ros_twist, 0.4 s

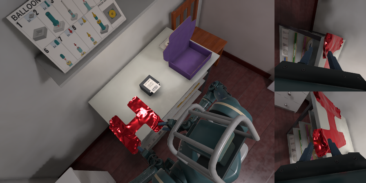R 337 -21 18, 71 46 -54, 60 0 80, 50. L 336 197 19, 79 7 -61, 61 0 79, 50. Base. Camera 78 152 1247, 43 -19 -88, -70 -68 -20

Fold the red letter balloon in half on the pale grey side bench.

right_twist: {linear: {x: 0.002, y: -0.002, z: 0.112}, angular: {x: 0.00, y: 0.44, z: 0.00}}
right_gripper: {position: 0.050}
left_twist: {linear: {x: 0.003, y: -0.002, z: 0.112}, angular: {x: 0.02, y: 0.44, z: 0.00}}
left_gripper: {position: 0.050}
cmd_vel: {linear: {x: 0.000, y: 0.000}, angular: {z: 0.000}}
